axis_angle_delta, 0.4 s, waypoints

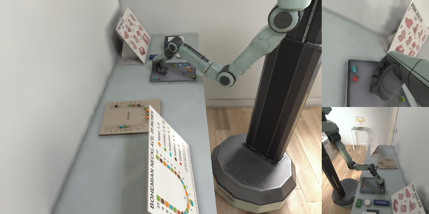R 285 -614 8, -1 0 -100, 16 -99 0, 1, tips 22 40 129, 25 68 131, 8 52 85, -13 49 76. Base. Camera 1071 451 859, -44 -62 -65, -77 63 -8

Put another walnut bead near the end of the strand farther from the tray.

position: 2.3 1.0 2.7; rotation: -0.14 -0.10 0.99 0.7; gripper: 0.0; thumb: 0.1 0.3 -0.1; index: 0.1 -0.3 -0.1; middle: 0.0 0.0 -0.4; ring: 0.0 0.1 -0.3
base: 0.0 0.0 0.0
